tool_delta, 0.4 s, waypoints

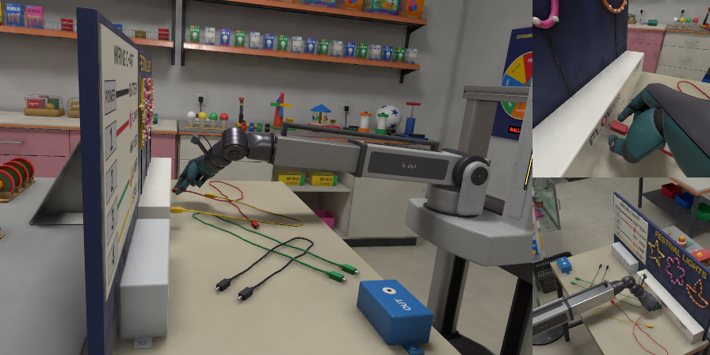R -232 311 1119, -58 80 -17, -28 0 96, 9, tips 14 29 122, 15 70 123, 7 34 81, -8 30 72, -18 31 64. Base. Camera 363, 2 23 97, 100 -7 0

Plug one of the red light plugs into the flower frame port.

R486504493496500505498t501500500i500496500m500502505r500501504l500500505
